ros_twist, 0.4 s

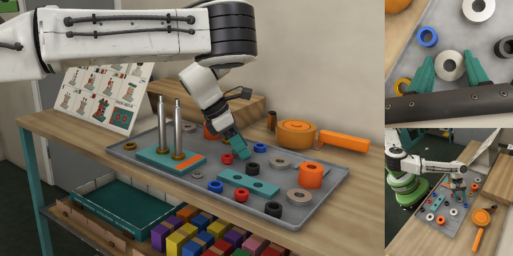R 918 6 24, 42 -35 -84, -64 -77 0, 51. Camera 248 -585 432, 60 71 -37, 76 -64 0

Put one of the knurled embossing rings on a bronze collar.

twist: {linear: {x: -0.003, y: 0.003, z: 0.034}, angular: {x: 0.00, y: 0.00, z: 0.00}}
gripper: {position: 0.040}
